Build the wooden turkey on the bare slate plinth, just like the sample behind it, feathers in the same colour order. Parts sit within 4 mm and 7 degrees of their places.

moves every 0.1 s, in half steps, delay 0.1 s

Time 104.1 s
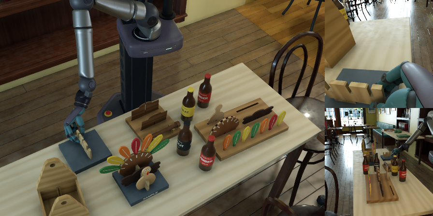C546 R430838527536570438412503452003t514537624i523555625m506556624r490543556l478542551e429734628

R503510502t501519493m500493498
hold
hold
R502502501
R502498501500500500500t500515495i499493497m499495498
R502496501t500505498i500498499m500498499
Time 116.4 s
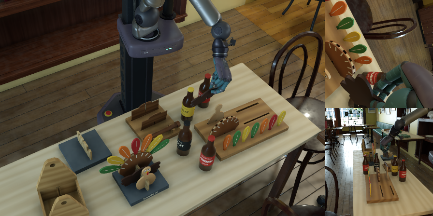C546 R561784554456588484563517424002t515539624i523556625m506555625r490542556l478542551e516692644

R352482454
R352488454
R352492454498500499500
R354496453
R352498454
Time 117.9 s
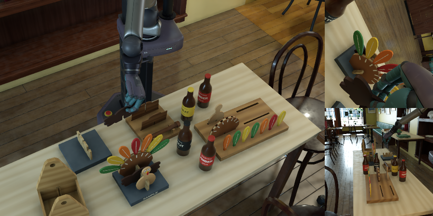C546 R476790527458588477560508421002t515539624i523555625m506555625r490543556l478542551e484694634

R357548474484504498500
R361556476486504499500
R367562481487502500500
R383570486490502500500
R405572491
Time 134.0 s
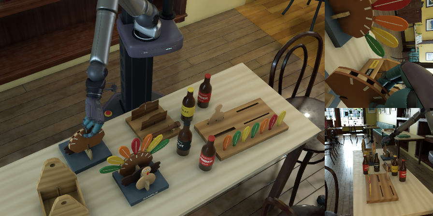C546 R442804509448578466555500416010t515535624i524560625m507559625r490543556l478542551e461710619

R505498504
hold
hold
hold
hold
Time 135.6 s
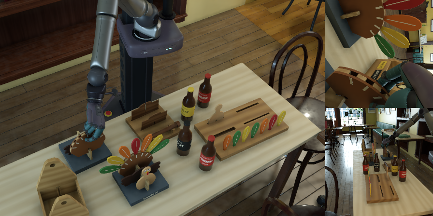C546 R443811509448579468556503417010t515535624i524560625m506559625r490543556l478542551e460713616

R500508503
R500508503
R500508503
R500506503
hold
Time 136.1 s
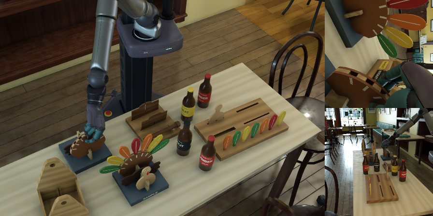C546 R443813509448579468556503417010t515535624i524560625m506559625r490543556l478542551e459714615

hold
R502498501
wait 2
R500508503
R500520503
R500528503
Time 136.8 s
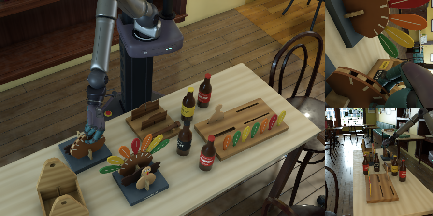C546 R443814509448579468555503417010t515535624i524560625m506559625r490543556l478542551e459714614

R500528503
hold
hold
R502502501
hold
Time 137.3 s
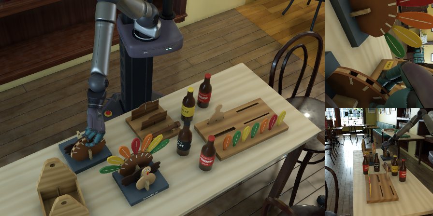C546 R443819509448579468556503417010t515535624i524560625m506559625r490543556l478542551e458716613

hold
hold
R500498503t500508498i499496499m500495498
Rt501500500i500501500m500499500
R500496503t500498500i500502500m500502500
R500494503t500496500i500504500m500504500
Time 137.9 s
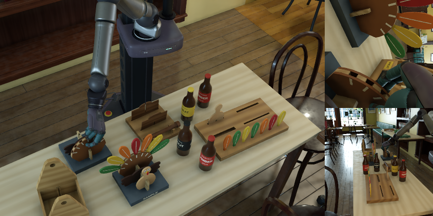C546 R443819509448579468556503417013t515533625i524561625m507560626r490543556l478542551e458716613

R500474503t500491500i500509500m500509500r500499502l500499501
R502450501i500507500m500508500r500500504l501498505
R511420506i500504500m500505500r500499504l501499504
R526400513503500500500t500499500r500497504l501498504
R554392525506502499500r500497504l500499504
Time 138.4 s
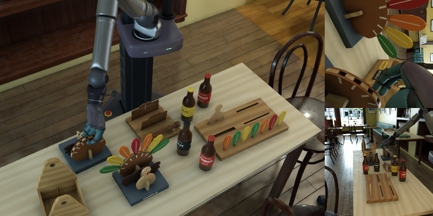C546 R444809510448579468556503417030t515524625i524569625m507569625r490541561l479539555e462711617

R579394535511502499500t500505500i500495500m500495500r500499505l500500505
R603406544516504500500t500507499i499498500m500498500l500501503
R619416549518504499500t500504500i500497500m500496500
R630432552521504499500t500506498i499498499m500498499
R633442555521506499500t500499500i500501500m500499500
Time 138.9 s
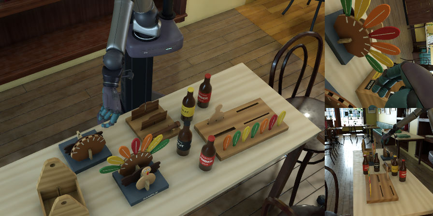C546 R464791518448582477554511417019t515531624i524565625m507565625r490540566l478539559e483698626

R637454555518506499500i500499500
R639462557514506501500
R640472558
R643478558505504504500
R643486558502504504500
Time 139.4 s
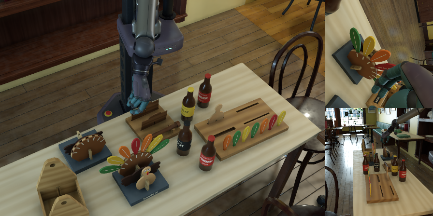C546 R491785529447584486552519416020t515529624i524564625m507565625r490540566l478539559e500693635

R643490558499504504500
R643496558498504503500
R645500559498504503500
R646506557498504503500
R644510556
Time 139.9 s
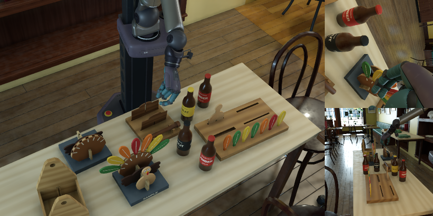C546 R519784540444582487549520415020t515529624i524564625m507565625r490540566l478539559e512692643

R643516558495502503500
R642520559492502501500
R641524561487502500500
R639528559483500499500
R638536558480500497500e580522528
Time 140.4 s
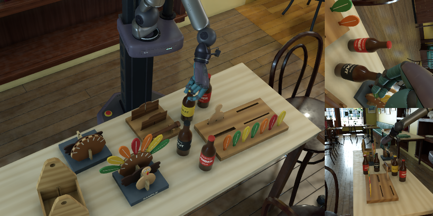C546 R548788551443580483548515413020t515529624i524564625m507565625r490540566l478539559e523694646

R636542560478498495500
R630552558479498494500
R623564557481498495500
R602576548485498496500
R580584538490498497500
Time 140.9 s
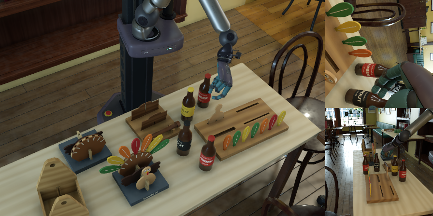C546 R573799561445579472549503413020t515529624i524564625m507565625r490540566l478539559e540701652

R550576524
R524562514497500498500
R508538506
R500520503
hold
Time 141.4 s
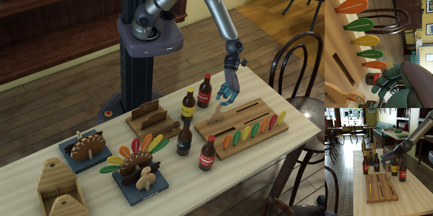C546 R580810564446579470549500413020t515529624i524564625m507565625r490540566l478539559e550707653

hold
hold
R499498502
hold
hold
R497498500
hold
R496498499
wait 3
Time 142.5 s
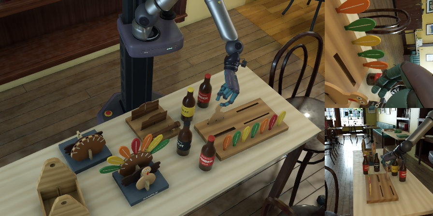C546 R580811564446579470549500413020t515529624i524564625m507565625r490540566l478539559e550707652

R496520502
R496542502500498497500t500505500i500496500m500495500
R496554502
R496550502t500505500i500496500m500495500
R496534502t500504500i500496500m500495500
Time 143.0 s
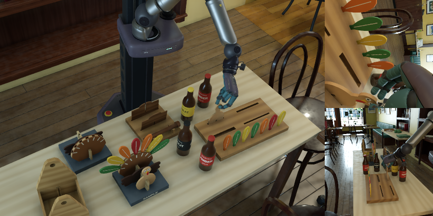C546 R579817564447579469550499413011t515534624i524560625m507560625r490540566l478539559e555711652

Rt500504500i500496500m500495500
Rt500504500i500496500m500494500
Rt500504500i500495500m500494500
Rt500499500i500495500m500499499
Rt500502499i500498500m499498499
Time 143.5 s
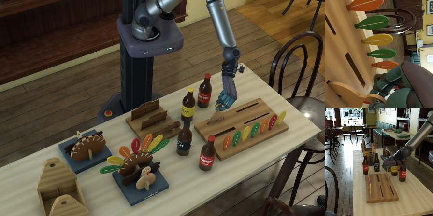C546 R579820564447579469550499413003t515536625i524555626m507554626r490540566l478539559e556712652

Rt501508497i499499499m499496498
R497496500t501514496i499498498m499494498r500500497l501500498
R497484500t501516495i498495498m500493497
R497470500i499494498r500500497l501500497
R497462500t501513496m500492496r500500497
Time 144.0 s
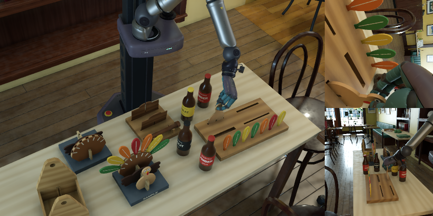C546 R579819564447579469550499413002t515538624i523555625m507554626r490540563l479540558e556712652

R497462500m499492496l500500498
R499472502r500500497l500500498
hold
Rr500501497l500501498
hold
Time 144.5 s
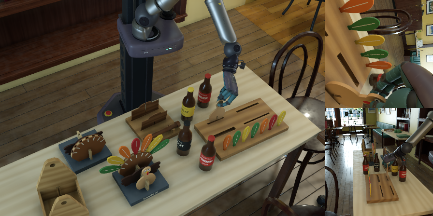C546 R579814564447579469550499413002t515538625i524555625m507554626r490540559l479540554e552709653

Rr500501498l500501498
hold
R496494499
R489476494r499501499l500501499
R478454485501500498500
R454436468504498498500
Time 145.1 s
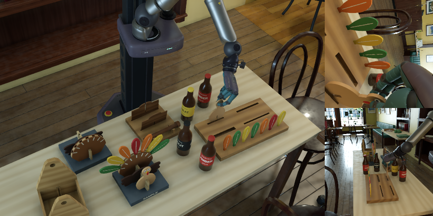C546 R578811563447579469550499413002t515538625i524555625m507554626r490542557l478542552e550707653

R426428452508496496500r500501499l500500499
R402432440511492493500
R387438436513490493500
R378446439515490491500
R371450441515490491500
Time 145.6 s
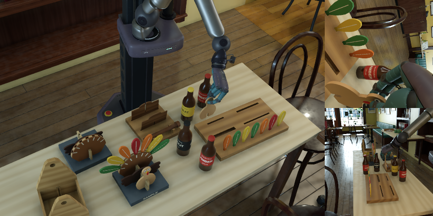C546 R561799552452583473554504416002t515538625i524555625m507554626r490543556l478542551e533697647

R367454443513492490500
R364458446512492492500
R363464450
R361466453
R360470458503500500500
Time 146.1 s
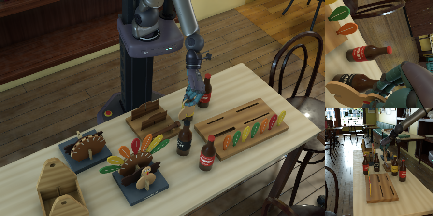C546 R535791542457587477558507419002t515538625i524555625m507554626r490543556l478542551e513692642

R359472459499502502500
R356476462
R357478465498502503500
R354482468498502503500
R354484471498502503500
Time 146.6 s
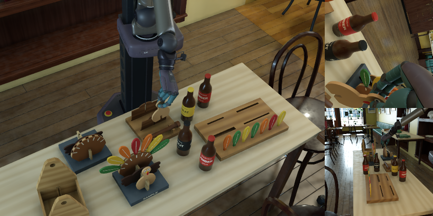C546 R508787534456587478557508418002t515538625i524555625m507554626r490543556l478542551e501691640

R355488474498502503500
R353490476496502502500
R353494480493502505500
R351498481491502505500
R352502487489502507500
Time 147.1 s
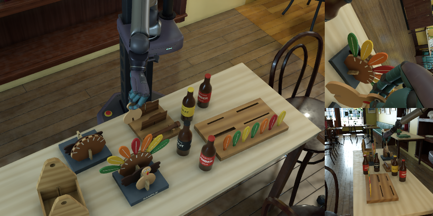C546 R480785529453585476555507417002t515538625i524555625m507554626r490543556l478542551e488692638

R352506487487500507500
R354512491487498507500
R354518494485498506500
R354526497486498504500
R359534500488498506500
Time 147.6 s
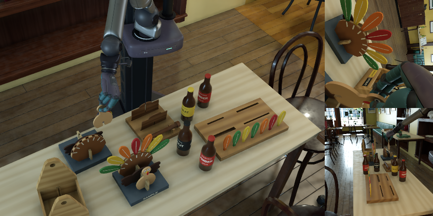C546 R451788526450581468556502417002t515538625i524555625m507554626r490543556l478542551e468697638

R375544503492496504500
R399552504493498502500
R432552505
R462548506
R485532503499500502500
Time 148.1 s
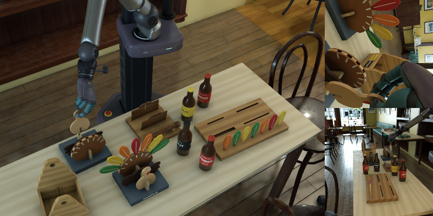C546 R432798526449578464557499418002t515538625i524555625m507554626r490543556l478542551e449706638

hold
hold
R500500503
hold
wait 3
R503498502
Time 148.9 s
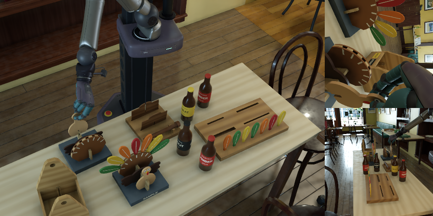C546 R432800526449578464557500418002t515538625i524555625m507554626r490543556l478542551e448707638

Ri498493497m499493497
hold
hold
R502502504
R502506504499500502500
R502512504
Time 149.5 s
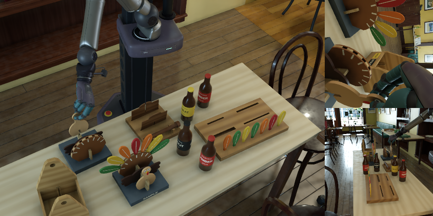C546 R432800526449578464557500418002t515538625i523554625m506554626r490543556l478542551e448707638

R500516503
R502520501
R502524501
R502526501
R502526501
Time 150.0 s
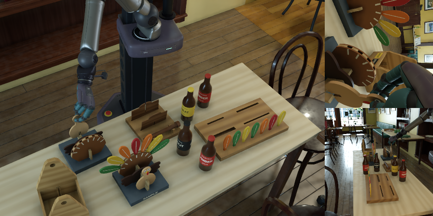C546 R432805526448578464557500418002t515538625i523554625m506554626r490543556l478542551e447709636

R500520503
R500514503
R500510503
R500510503
R500510503
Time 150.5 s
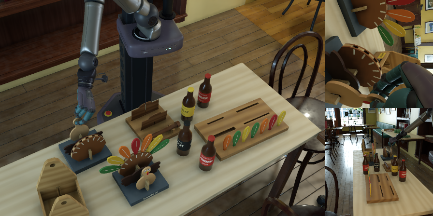C546 R432808526448578464557500418001t515538625i523554625m506554626r490543556l478542551e446710635

R500510503
hold
R502502501
hold
hold
hold
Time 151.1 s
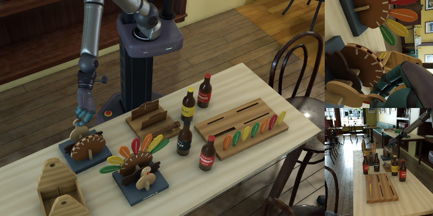C546 R432810526448578464557500418001t515538625i523554625m506554626r490543556l478542551e445711634

R500510503
R500520503
R500528503
R502528501
R502520501
Rt500514495i499494498
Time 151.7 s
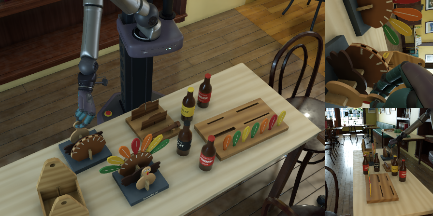C546 R432814526448578464557500418002t515538625i523554625m506554626r490543556l478542551e444713632

hold
hold
Rt500510496i499495498m500495497
R500498503t500503499i499498499m500498499
Rt500499500i500501500m500501500
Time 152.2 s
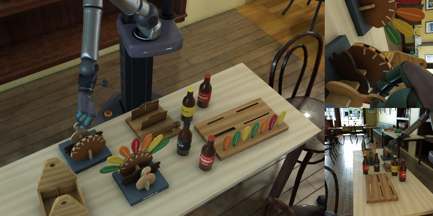C546 R432815526448578464557500418002t514537624i524554625m506554626r490543556l478542551e443714632

R500494503t500497500i500504500m500503500
R502476501t500496500i500505500m500505500
R504452501t500491499i500509500m500510499r500500503l501498504
R520424501t501494500i500506501m500508500r500499504l500499503
R543406501503500500500i500504500r500498507l501498506
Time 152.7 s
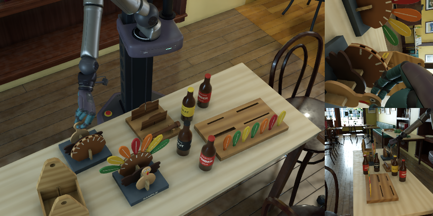C546 R433809526448578464557500418019t514529624i524563625m506564625r490542558l478540553e446711634

R574404500510498497500i500501500m500501500r500499504l500499503
R600408500515498497500t500501500r500500504l500500503
R618418502521496496500r500500502l500500502
R630428501524496496500r500500502
R636438503525496497500r500500502
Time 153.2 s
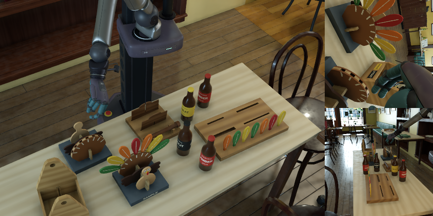C546 R451793526451582471559507419020t515529624i524564625m506565625r490541564l478539558e466698635

R638446503525498497500l501500501
R642452505524498499500r500499501l501500501
R643460504521500499500
R644466505
R646474506510504500500
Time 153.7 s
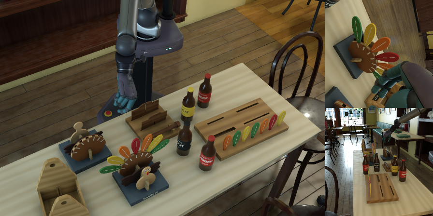C546 R479784527452586483560518422020t515529624i524564625m506565625r490540566l479539559e484694634

R646478506504504501500
R647484504500504503500
R647490504498504503500
R649496506498506503500
R647502504
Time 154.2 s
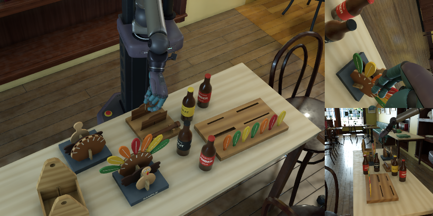C546 R508781528450585486557520420020t515529624i524564625m506565625r490540566l479539559e497693633

R648506503497506500500
R647514502496506502500
R647518502493506502500
R645526500490504503500
R644530499488504503500
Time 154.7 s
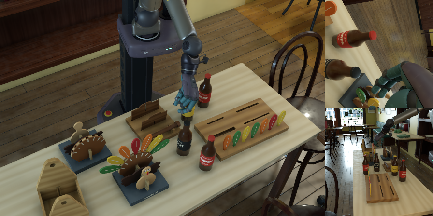C546 R537784528448584485554519418020t515529624i524564625m506565625r490540566l479539559e511697629

R642536498483506502500
R641544497479506501500
R638552497477504500500
R633560493477504500500
R627570491477504500500
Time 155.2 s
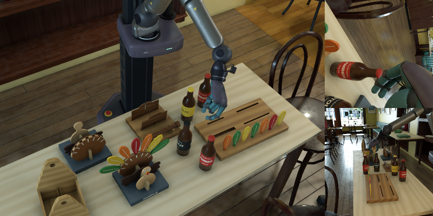C546 R564793526447582477550509414020t515529624i524564625m506565625r490540566l479539559e531705625

R618578489480502499500
R601582488486500499500
R581580488488500498500e570576476
R553570488e549564477
R531556494e534548483
